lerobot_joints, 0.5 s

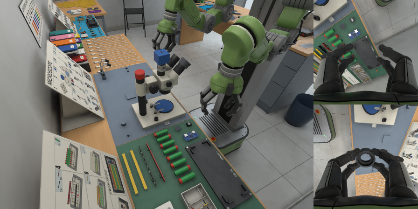R joints -17 -5 75 61 100 165 116, 531 -78 230, 23 0 -97, 97 6 23, 24, tips 20 -19 146, 18 20 146, -18 20 145, -18 -20 145. L joints 18 4 79 36 104 165 56, 527 343 200, -1 0 -100, -86 50 1, 59, tips 18 38 147, 18 -37 147, -18 -38 147, -18 38 147. Torso joints 690. Base. Camera 892 616 614, -31 -65 -70, -90 43 0
{"right_j1.pos": -16.8, "right_j2.pos": -5.1, "right_j3.pos": 75.0, "right_j4.pos": 61.2, "right_j5.pos": 100.5, "right_j6.pos": 165.0, "right_j7.pos": 115.7, "right_grip.pos": 19, "right_thumb_x.pos": 19.8, "right_thumb_y.pos": -19.2, "right_thumb_z.pos": 145.6, "right_index_x.pos": 18.4, "right_index_y.pos": 20.4, "right_index_z.pos": 145.8, "right_middle_x.pos": -18.4, "right_middle_y.pos": 20.2, "right_middle_z.pos": 145.3, "right_ring_x.pos": -18.4, "right_ring_y.pos": -20.2, "right_ring_z.pos": 145.5, "left_j1.pos": 17.9, "left_j2.pos": 3.8, "left_j3.pos": 78.9, "left_j4.pos": 35.5, "left_j5.pos": 104.3, "left_j6.pos": 165.1, "left_j7.pos": 56.4, "left_grip.pos": 47, "left_thumb_x.pos": 18.2, "left_thumb_y.pos": 38.0, "left_thumb_z.pos": 146.5, "left_index_x.pos": 18.4, "left_index_y.pos": -37.2, "left_index_z.pos": 147.0, "left_middle_x.pos": -18.4, "left_middle_y.pos": -37.7, "left_middle_z.pos": 146.8, "left_ring_x.pos": -18.4, "left_ring_y.pos": 37.9, "left_ring_z.pos": 146.9, "t1.pos": 689.7, "forward.pos": 0.0, "left.pos": 0.0, "turn_left.pos": 0.0}

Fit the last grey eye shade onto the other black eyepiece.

{"right_j1.pos": -35.4, "right_j2.pos": -8.9, "right_j3.pos": 78.5, "right_j4.pos": 74.1, "right_j5.pos": 90.1, "right_j6.pos": 160.0, "right_j7.pos": 122.3, "right_grip.pos": 7, "right_thumb_x.pos": 18.4, "right_thumb_y.pos": 1.3, "right_thumb_z.pos": 136.3, "right_index_x.pos": 20.4, "right_index_y.pos": -9.6, "right_index_z.pos": 131.8, "right_middle_x.pos": -16.4, "right_middle_y.pos": -7.8, "right_middle_z.pos": 132.3, "right_ring_x.pos": -16.4, "right_ring_y.pos": 8.8, "right_ring_z.pos": 132.5, "left_j1.pos": 17.9, "left_j2.pos": 3.9, "left_j3.pos": 78.7, "left_j4.pos": 35.7, "left_j5.pos": 104.3, "left_j6.pos": 165.1, "left_j7.pos": 56.4, "left_grip.pos": 47, "left_thumb_x.pos": 18.2, "left_thumb_y.pos": 37.5, "left_thumb_z.pos": 146.5, "left_index_x.pos": 18.4, "left_index_y.pos": -37.5, "left_index_z.pos": 147.0, "left_middle_x.pos": -18.4, "left_middle_y.pos": -37.6, "left_middle_z.pos": 146.9, "left_ring_x.pos": -18.4, "left_ring_y.pos": 38.3, "left_ring_z.pos": 147.0, "t1.pos": 689.7, "forward.pos": 0.0, "left.pos": 0.0, "turn_left.pos": 0.0}
